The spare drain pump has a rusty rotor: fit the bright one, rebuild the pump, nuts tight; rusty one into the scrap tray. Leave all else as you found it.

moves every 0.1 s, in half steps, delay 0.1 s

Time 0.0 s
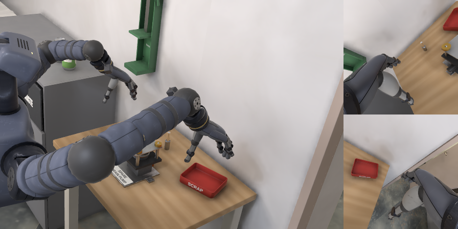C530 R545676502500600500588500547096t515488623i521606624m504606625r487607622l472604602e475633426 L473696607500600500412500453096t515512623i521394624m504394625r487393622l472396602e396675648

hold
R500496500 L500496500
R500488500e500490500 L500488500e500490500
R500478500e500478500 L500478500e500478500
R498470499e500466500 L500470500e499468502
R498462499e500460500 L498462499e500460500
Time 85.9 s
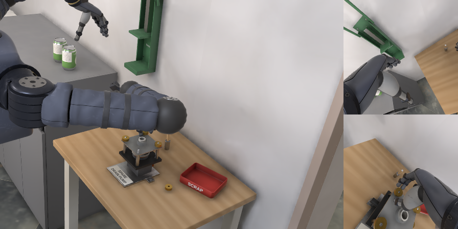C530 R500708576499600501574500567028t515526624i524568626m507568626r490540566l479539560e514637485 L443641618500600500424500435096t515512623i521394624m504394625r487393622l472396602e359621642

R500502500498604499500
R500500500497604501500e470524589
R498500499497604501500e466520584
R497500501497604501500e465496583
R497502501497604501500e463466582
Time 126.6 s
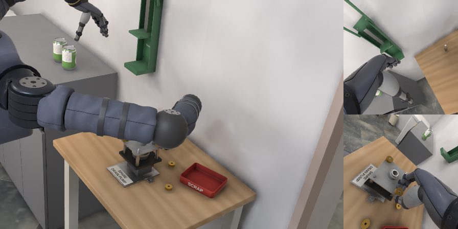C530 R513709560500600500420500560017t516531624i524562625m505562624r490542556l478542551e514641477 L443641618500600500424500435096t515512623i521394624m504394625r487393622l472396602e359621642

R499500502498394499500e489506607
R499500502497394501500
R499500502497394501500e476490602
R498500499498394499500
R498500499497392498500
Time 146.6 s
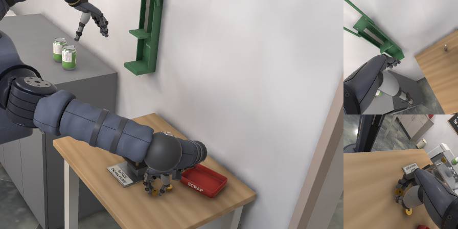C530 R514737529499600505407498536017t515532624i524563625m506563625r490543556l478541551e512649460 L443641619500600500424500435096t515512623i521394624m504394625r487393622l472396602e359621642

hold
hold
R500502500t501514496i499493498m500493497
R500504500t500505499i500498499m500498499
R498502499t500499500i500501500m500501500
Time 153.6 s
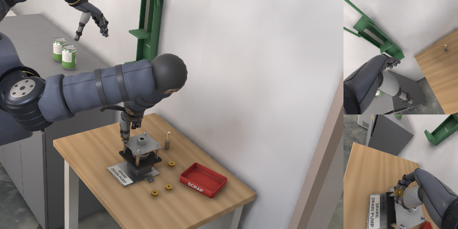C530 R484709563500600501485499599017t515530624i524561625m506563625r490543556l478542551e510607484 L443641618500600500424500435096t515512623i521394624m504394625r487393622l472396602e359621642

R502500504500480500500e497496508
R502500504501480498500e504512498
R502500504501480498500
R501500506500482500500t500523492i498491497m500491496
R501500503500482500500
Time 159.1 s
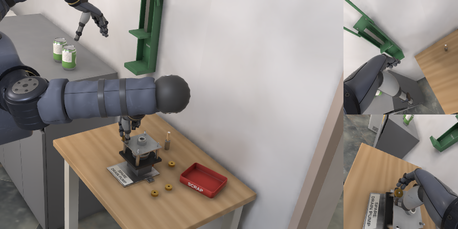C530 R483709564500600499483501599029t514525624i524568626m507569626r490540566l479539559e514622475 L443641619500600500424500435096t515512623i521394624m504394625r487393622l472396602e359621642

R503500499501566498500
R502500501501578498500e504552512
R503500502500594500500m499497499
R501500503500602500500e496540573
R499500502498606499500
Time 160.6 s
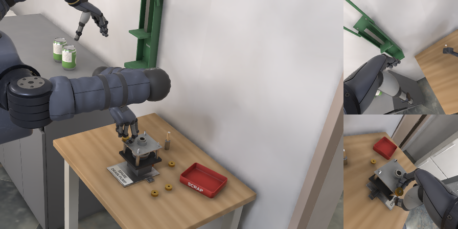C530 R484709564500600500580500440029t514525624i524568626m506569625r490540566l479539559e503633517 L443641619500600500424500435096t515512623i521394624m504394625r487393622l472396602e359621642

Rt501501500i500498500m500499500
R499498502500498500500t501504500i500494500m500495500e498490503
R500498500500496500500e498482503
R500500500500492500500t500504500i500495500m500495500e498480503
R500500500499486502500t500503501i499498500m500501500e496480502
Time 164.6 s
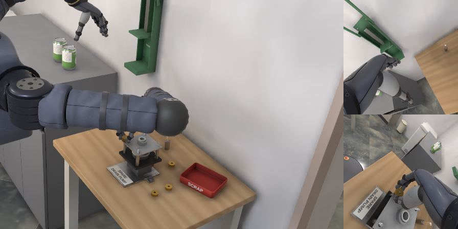C530 R483709563501600500414501551016t517530624i525560625m507563625r490543556l478542551e514637481 L443641618500600500424500435096t515512623i521394624m504394625r487393622l472396602e359621642

R504500505499394502500e486516595
R501500506500394500500
R501500506498394499500e474500594
R499500504498394499500e470486593
R499500504498394499500
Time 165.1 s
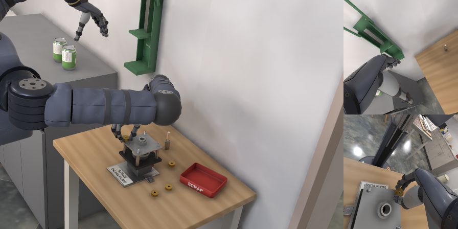C530 R484709563500600501410500456016t516530624i525560625m507563625r490543556l478542551e509638505 L443641618500600500424500435096t515512623i521394624m504394625r487393622l472396602e359621642

R498500506498394499500e467484572
R497500505498392499500t498515495i498492497
R498500503498392499500e473480550
R496500502498394499500
R496500502498394499500t499516495i498491497
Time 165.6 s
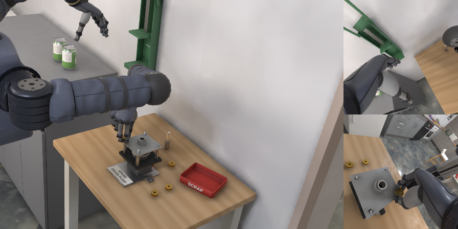C530 R484709563500600501489501401016t515530624i524560625m507563625r490543556l478542551e502633519 L443641619500600500424500435096t515512623i521394624m504394625r487393622l472396602e359622642

R496500502498422499500t499518494m499490496e491480513
R494500501500464500500t500519494i498490497
hold
hold
R496500499498502499500t500517495i498491497
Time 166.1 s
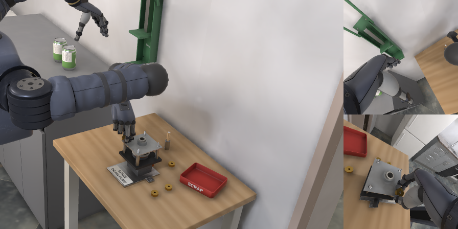C530 R484709564500600501534501406016t516531624i524560625m506563625r490543556l478542551e501631521 L443641619500600500424500435096t515512623i521394624m504394625r487393622l472396602e359621642

R496500499498512499500t500508498i499496499m500495499
R496500499499528502500t500499500i500501500m500501500
R496500499502560501500t500499500i500502500m500502500
R496500499500590500500t500497500i500503500m500503500e509522487
R497500501499604502500t500496500i500503500m500503500
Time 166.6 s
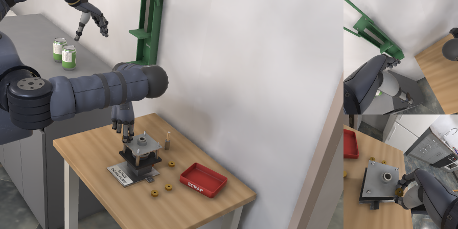C530 R484709564500600500502500400021t515529624i525563626m506566625r490543556l478542551e502634519 L443641619500600500424500435096t515512623i521394624m504394625r487393622l472396602e359621642

R500498500500606500500i500502500m500503500e522518462
R500500500500606500500t500499500m500501500
R501500498500606500500e529512440
R501500498502606501500
R501498498502604501500e531500417
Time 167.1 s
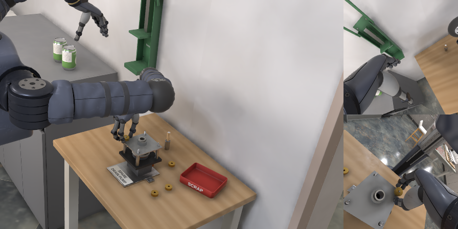C530 R484709564501600500423500436026t515526624i525566626m506568625r490543556l478542551e507638509 L443641619500600500424500435096t515512623i521394624m504394625r487393622l472396602e359621642

R501500498502604501500
R500500500500604500500i499503500r500498504l500499504e522490408
R498498499500606500500
R498498499502604501500r500499504l501499504e511476413
R498500499502592501500t500499500r500499504l501498503
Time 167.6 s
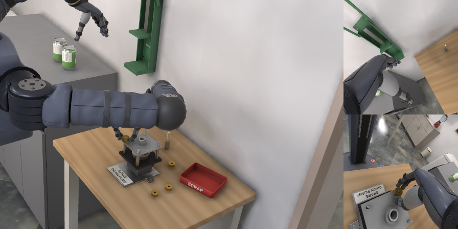C530 R484709564500600499405501531027t515526624i524568626m506568625r490541559l478541554e514637486 L443641619500600500424500435096t515512623i521394624m504394625r487393622l472396602e359622642

R498500499501582498500r500499505l501498503
R498500499501572498500e498446474
R499498502502558501500l500500502e494436501
R499498502502546501500r500500502
R498500499500540500500l500500501e491450516
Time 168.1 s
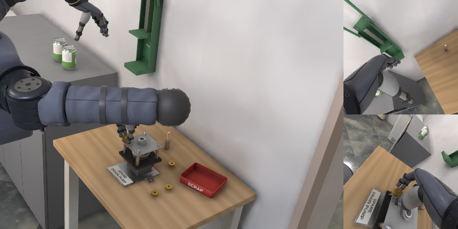C530 R484709564500600500454500589028t515525624i524568626m506568625r490540565l479539558e514621476 L443641618500600500424500435096t515512623i521394624m504394625r487393622l472396602e359621642

R498500499499540502500l500500501e497482501
R498500499499542502500
R498500499500552500500
R500500500500560500500
R503498502500566500500
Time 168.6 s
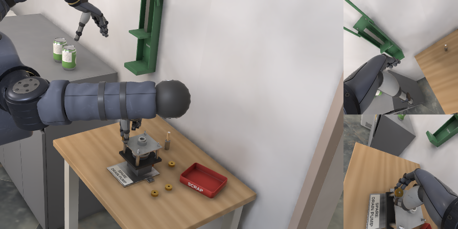C530 R483709563500600499489501599028t515525624i524568626m506568625r490540566l478539559e514623474 L443641619500600500424500435096t515512623i521394624m504394625r487393622l472396602e359621642

R503498502500580500500e503550517
R501500503501596498500
R499500502501604498500e495540577
R499502502500606500500
R499500502498606499500e484532601
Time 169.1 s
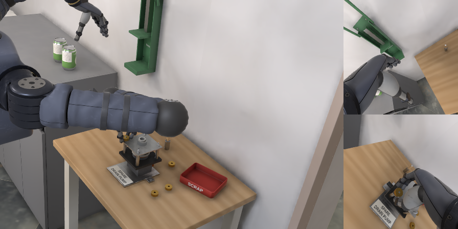C530 R484709564500600501572500570028t515525624i524568626m506568625r490540566l478539559e514639486 L443641618500600500424500435096t515512623i521394624m504394625r487393622l472396602e359621642

R500500500497606501500
R498502499497606501500e470518596
R496504499497606501500e468474599
R497500501497604501500e466448591
R500498500497602501500e468442575
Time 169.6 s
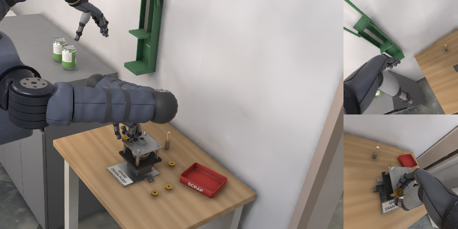C530 R484709564500600501599501487028t515525624i524568626m506568625r490540566l478539559e508641507 L443641618500600500424500435096t515512623i521394624m504394625r487393622l472396602e359621642

R500498500498570499500e476456549 Le500502500
R500498500498528499500
R501500498499506502500
R501500498
Rt500502500i500496500m500497500
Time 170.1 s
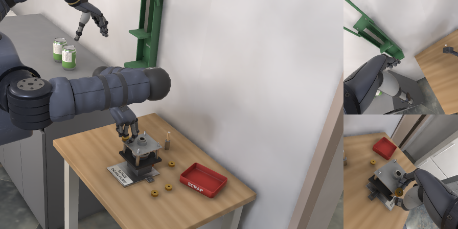C530 R484709564500600500580500440028t515525624i524568626m506568625r490540566l478539559e503632517 L443641619500600500424500435096t515512623i521394624m504394625r487393622l472396602e359621642

R499500502500498500500t500505500i500494500m500495500e499492502
R500500500500496500500i500494500m500495500e498486503
R500498500500492500500t500504500m500496500e498480503
R498498499500484500500t500501499i500498499m500498499e496476502
R498500499500454500500t501510497i499495498m500495497r500500498l501501499
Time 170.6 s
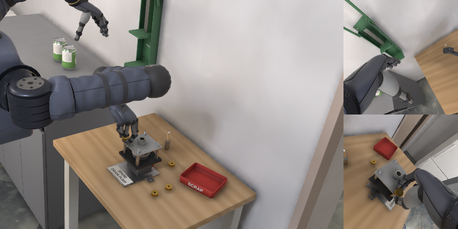C530 R484708564500600500583500444020t515529625i524563626m506564626r490540566l478539559e502628518 L443641619500600500424500435096t515512623i521394624m504394625r487393622l472396602e359622642

R500498500500418500500t501517495i498491497m500491496r500500497l501501497
R500498500500398500500t501520494i498489497m499490496
R500498500500394500500r500500497l501500497
R501498498500394500500t500520493r500500497e526466431
R501498498502394501500m500490496l500500498
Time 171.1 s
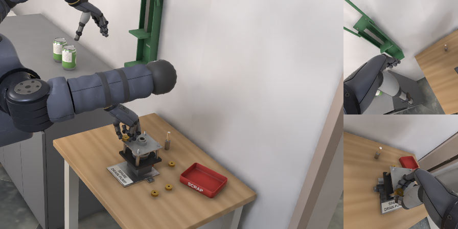C530 R484709564500600500599500513017t516530624i523561625m506563625r490540563l479540556e507623508 L443641619500600500424500435096t515512623i521394624m504394625r487393622l472396602e360622642

R501498498502396501500r500500497l500500498e529492398
R501498498500396500500e526510389
R501498498500394500500r500501497l500501498e513492407
R501498498502396501500e499462441
R502498501502424501500
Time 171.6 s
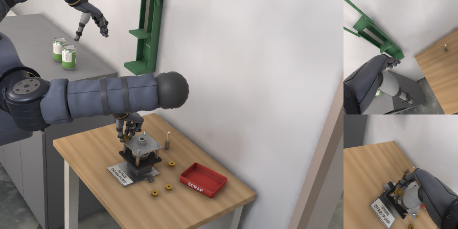C530 R484709564500600499542501591017t516531624i524561625m506563625r490540559l479540553e513619484 L443641618500600500424500435096t515512623i521394624m504394625r487393622l472396602e359622642

R502498501502458501500t499518494m500491496r500501498l500501498
R502498501502476501500
R502498501502480501500
R502498501500480500500t499518494i499491497r499502499
R502498501500478500500t499517495i499492497m500492497
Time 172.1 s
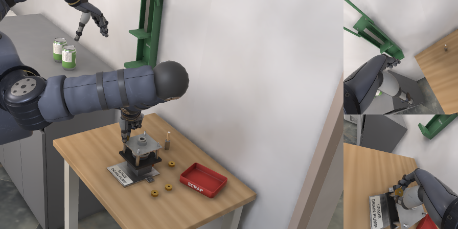C530 R484709563500600500496500600017t516530624i524561625m506563625r490542556l478541551e511610483 L443641618500600500424500435096t515512623i521394624m504394625r487393622l472396602e359621642

R502500501500478500500
R502498501500480500500e488478521
R503498499498480499500e492486512
R503498499500480500500e498496503
R504500501500480500500e503508495
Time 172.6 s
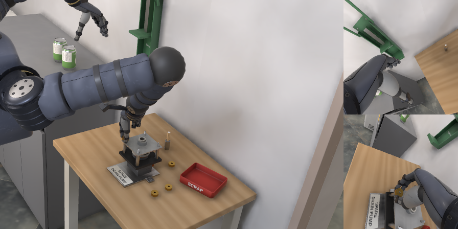C530 R484709563500600500478500598017t515530624i524561625m506563625r490543556l478542551e509605486 L443641619500600500424500435096t515512623i521394624m504394625r487393622l472396602e359621642

R503500502500482500500t499516495i499493498e510522485
R501498503500482500500m500493497
R501500503500480500500
R502500501500480500500t498515495i498494498
R502498501500482500500
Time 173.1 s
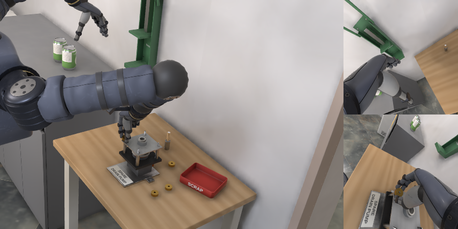C530 R484709563500600500460500592017t516530624i524561625m507563625r490543556l478542551e512613481 L443641618500600500424500435096t515512623i521394624m504394625r487393622l472396602e359621642

R502498501500482500500e510548475
R503500502500482500500t498516495i499492498m499492497
R503500502500482500500t499519494
R503498502500482500500t499520493i498491497m499491496e504534491
R503498502499480502500t498519494i498492497
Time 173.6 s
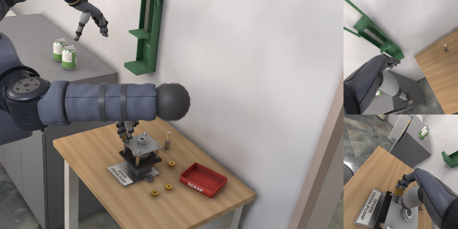C530 R484709563501600500444500583017t516530624i524561626m506563625r490543556l478542551e514626476 L443641618500600500424500435096t515512623i521394624m504394625r487393622l472396602e359621642

R503500502500456500500t498517494m500492497e503558502
R503500502500424500500
R503500502500404500500
R502500504499394502500t498519494i498490497m500491496e492530579
R501500503499392502500
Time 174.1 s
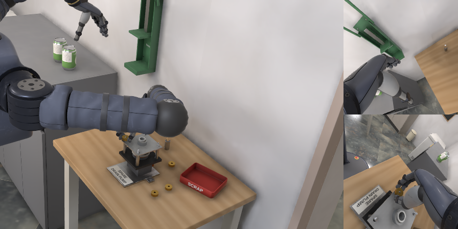C530 R484709563501600500410500544017t516531624i524562625m506563626r490543556l478542551e514637481 L443641618500600500424500435096t515512623i521394624m504394625r487393622l472396602e359622642

R501500503500394500500m500490496e480510596
R501500503498394499500
R498500503498392499500e470486593
R498500503498392499500t498517494i499491497m499490496
R498500503498392499500m499491496e467482572
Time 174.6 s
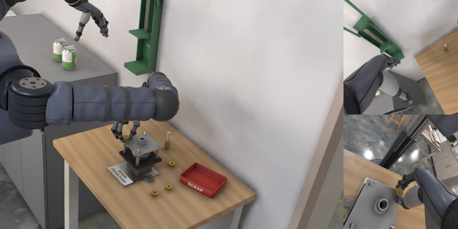C530 R484709563500600501421500439017t515531624i524561626m507563625r490543556l478542551e507638509 L443641618500600500424500435096t515512623i521394624m504394625r487393622l472396602e359621642

R499500502498392499500t498516494
R497500501498392499500t498516495i498492497e474480548
R497500501499394497500
R497500501499394497500t499519494i498491497m500490496
R497500501498420499500e491480513
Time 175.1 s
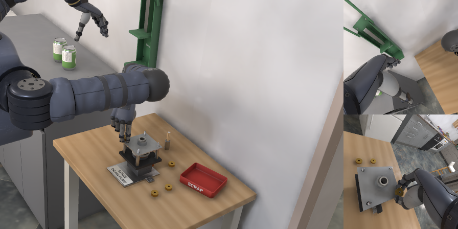C530 R484709564500600501508501400017t514531624i524561625m506563625r490543556l478542551e501632520 L443641619500600500424500435096t515512623i521394624m504394625r487393622l472396602e359621642

R496500499498464499500t500519493
Rm499489496
R498500499500498500500
hold
Rt500518494
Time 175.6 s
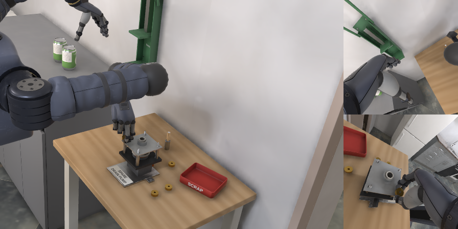C530 R484709564500600500534500406017t514531624i524561625m506564625r490543556l478542551e501631521 L443641619500600500424500435096t515512623i521394624m504394625r487393622l472396602e359621642

R497500498498508499500t500509498i499496499m500495498
R498498499500518500500t500499500i500501500m500501500
R498498499500544500500t500499500i500502500m500502500
R498500499500580500500t500498500i500503500m500503500e508520488
R498500499500600500500t500497500i500503500m500503500
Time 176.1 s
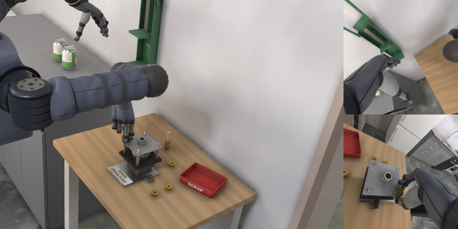C530 R484708564500600500510500400021t514529624i524563625m506566626r490543556l478542551e501633520 L443641619500600500424500435096t515512623i521394624m504394625r487393622l472396602e359621642

R500500500500606500500e519520469
R501500498500606500500t500499500i500501500
R501500498500604500500t501499500i500502500r500499502l500499501e528510442
R501500498502604501500i500502500
R501500498502604501500l500499501e531506419
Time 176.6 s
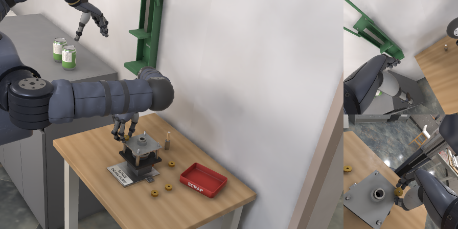C530 R484708564500600500422500438026t514526624i524567625m506569626r490543557l478541551e508638507 L443641619500600500424500435096t515512623i521394624m504394625r487393622l472396602e359621642

R501500498500604500500r500498506l501499505
R500498500500606500500l501499504e525496408
R498498499502606501500r500500504
R499498497503604499500r500500502l500500502e514476410
R499500497501596498500r500500502
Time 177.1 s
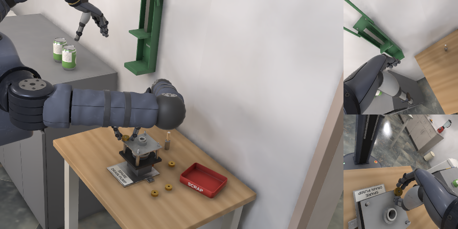C530 R484709564500600499403500523027t515526624i524568626m506569626r490541563l478539556e514637487 L443641619500600500424500435096t515512623i521394624m504394625r487393622l472396602e359622642

R498498499500586500500r500500502l500500502
R497500501502578501500r500500502e498452467
R499500502503564499500l501500502
R500498500500550500500e494436505
R498498499500542500500
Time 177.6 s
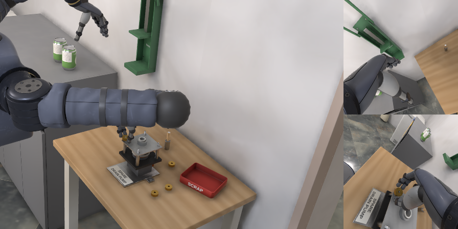C530 R484709564501600500451500587027t515526624i524568626m506569626r490541565l479539559e514622476 L443641619500600500424500435096t515512623i521394624m504394625r487393622l472396602e359621642

R498500499500540500500e494466513
R497500498499540502500
R498500499499548502500
R500500500500558500500
R504500501501564498500
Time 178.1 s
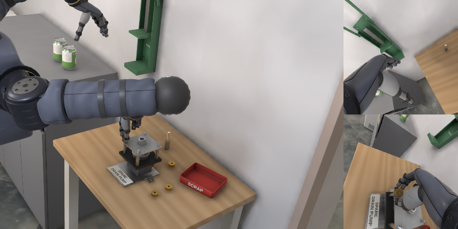C530 R483709563500600499491501600027t515526624i524568626m506569626r490541566l479539559e514624474 L443641619500600500424500435096t515512623i521394624m504394625r487393622l472396602e359621642

R503500502501572498500
R501500503500588500500e502548536
R499500502500602500500
R501500503500606500500e492534589
R499500502500606500500
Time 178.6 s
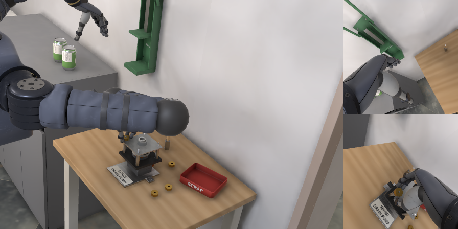C530 R484708563499600500566500575027t515526624i524568626m506569626r490541566l479539559e514637485 L443641619500600500424500435096t515512623i521394624m504394625r487393622l472396602e359621642

R499500502498606499500e480534600
R498502499498606499500t500499501e473526598
R498502499497606501500e470492596
R497502501497606501500e468458592
R499498502497606501500e465440585
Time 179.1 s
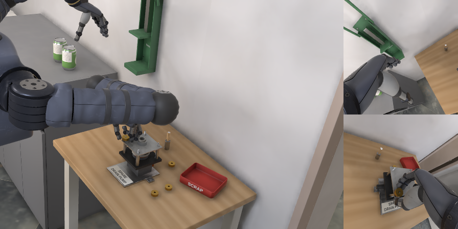C530 R484709564500600501599501485029t515525625i524568626m506569626r490541566l479539559e507638510 L443641619500600500424500435096t515512623i521394624m504394625r487393622l472396602e359622642

R500498500497586501500e471448560 Le497496501
R500498500497544501500
hold
hold
R501500498500500500500
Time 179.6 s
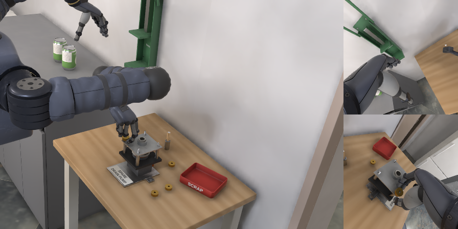C530 R484708564500600500580500440029t515525625i524568626m506569626r490541566l479539559e503632517 L443641619500600500424500435096t515512623i521394624m504394625r487393622l472396602e359621642

hold
hold
R499500502500498500500t500507500i499494500m500494500e498488503
R500498500500494500500e498484503
R500498500500490500500m500494500e499486502
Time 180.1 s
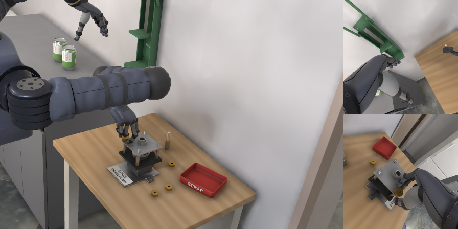C530 R484708564500600500581500441023t515528625i524565626m506566626r490541566l479539559e503630518 L443641619500600500424500435096t515512623i521394624m504394625r487393622l472396602e359621642

R500500500500480500500t501506498i500498499m500497498e502490497
R500500500500446500500t501514495i499496498m500494496r500500498l500500498 Le503504499
R500500500500412500500t501515495i499495498m500493496r500500497e517466465
R501498498500398500500i499495498l501500497
R501498498502396501500t500518494i499493498m499492497r500500497e522460440
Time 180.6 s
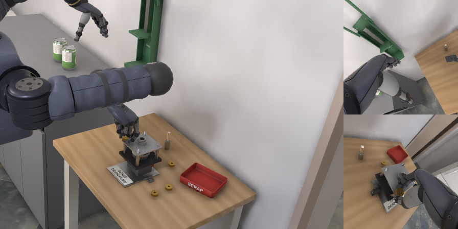C530 R484708564500600500599500487017t516531624i523562625m506564625r490541563l479539557e506624511 L443641619500600500424500435096t515512623i521394624m504394625r487393622l472396602e359621642

R501498498502396501500t500520493i499492498m499491497r500500497l501501498
R501498498500394500500t500521493m499490497l500500498
R501498498500394500500r500500497l500500498e529498394
R503498499502394501500i499492497l500500498
R503498499502394501500
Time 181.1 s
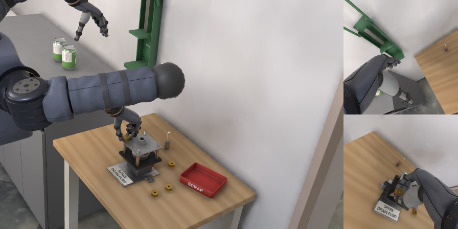C530 R483709564500600499564501577016t516532624i523562625m505563625r490540560l479540554e512619488 L443641619500600500424500435096t515512623i521394624m504394625r487393622l472396602e359622642

R503498499503400499500t499520493r500501498l500501498e499462446
R503498502503430499500
R503498502502462501500
R503498502501478503500t498519493r500501499l500501499
R503498502499480502500
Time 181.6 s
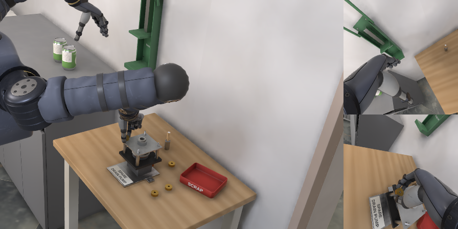C530 R483709563500600500503500600016t516532624i523562625m505563625r490541557l478541552e511611482 L443641619500600500424500435096t515512623i521394624m504394625r487393622l472396602e359621642

R503498502500480500500t498517494i499493498m501491496r499501499
R502498504500480500500t498520493i499492498r499501499
R503498502500480500500e490476518
R503498502500480500500r500501499e493484514
R503500502500480500500t498519493e495490511
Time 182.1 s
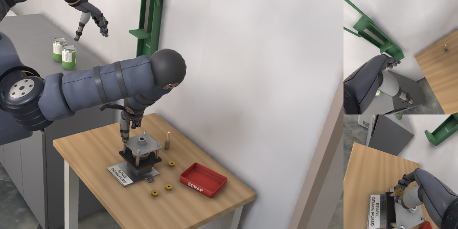C530 R483708563500600500483500598017t515531624i524561625m507564625r490543556l478542551e509605486 L443641619500600500424500435096t515512623i521394624m504394625r487393622l472396602e359621642

R503498502500480500500e498498503
R505498503500482500500t498518494i499494498m499491496e505510493
R504498505500482500500
R502498504500482500500
R502500504502482501500
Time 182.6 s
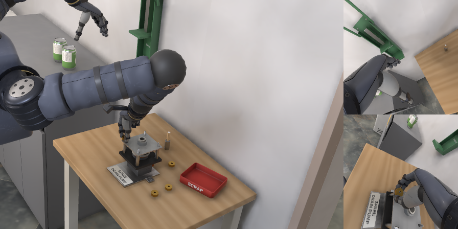C530 R483708563501600500465501593017t515531624i524561625m506564625r490543556l478542551e511610482 L443641618500600500424500435096t515512623i521394624m504394625r487393622l472396602e359621642

R504498505502482501500
R504498505500482500500
R504498505500482500500e508546481
R504498505500482500500
R504498505500482500500t498519493e505538489
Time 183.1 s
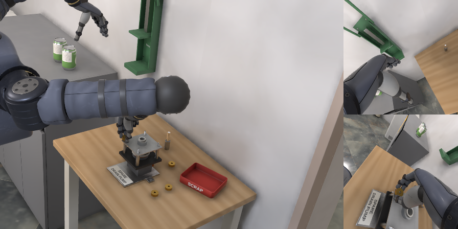C530 R483709563500600500449500586017t515531624i524561625m506563625r490543556l478542551e514622476 L443641618500600500424500435096t515512623i521394624m504394625r487393622l472396602e359622642

R504498505499482502500
R504498505499476502500e503540495
R503498507500448500500e503562509 Le499504502
R504498505500416500500t498520493i499493498m500490496
R502500504499400502500
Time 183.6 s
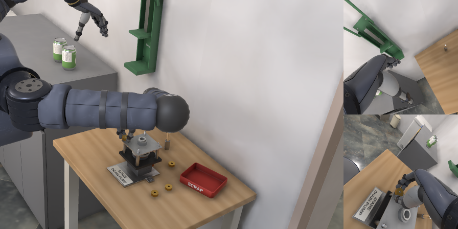C530 R484708563501600500422501563017t515531624i524562625m506564625r490543556l478542551e514635479 L443641618500600500424500435096t515512623i521394624m504394625r487393622l472396602e359622642

R501500506499396502500e490526585
R501500506500394500500
R499500504500392500500e478506599
R498500503499392502500
R497500505497394501500e469488590
